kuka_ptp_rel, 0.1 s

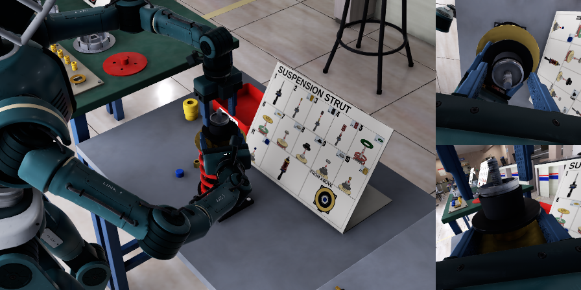R joints 58 36 -88 79 4 41 -125, 502 0 970, 13 99 1, 99 -13 0, 80. L joints 87 10 -83 75 85 -96 -9, 502 2 1030, -1 1 -100, 96 27 0, 64. Torso joints 451. Base. Camera 147 -1304 2022, 20 75 -63, 96 -29 -4

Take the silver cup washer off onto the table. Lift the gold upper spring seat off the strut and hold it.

; hold
